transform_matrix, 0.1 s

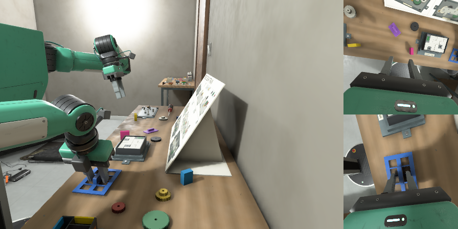R 478 -197 818, 3 40 -92, 100 -8 -1, 30. L 435 185 973, 27 -4 -96, 0 -100 4, 43. Base. Camera 696 -688 1124, -5 97 -25, 100 6 2
right matrix: 0.076 0.997 0.025 0.478 0.913 -0.080 0.399 -0.197 0.400 -0.007 -0.917 0.818; gripper: 0.030
left matrix: 0.963 0.000 0.269 0.435 0.011 -0.999 -0.040 0.185 0.269 0.041 -0.962 0.973; gripper: 0.043
base: 0.000 0.000 0.000

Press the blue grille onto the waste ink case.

right matrix: 0.076 0.997 0.026 0.479 0.913 -0.080 0.399 -0.197 0.400 -0.007 -0.916 0.818; gripper: 0.000
left matrix: 0.963 0.000 0.269 0.435 0.012 -0.999 -0.040 0.185 0.269 0.042 -0.962 0.973
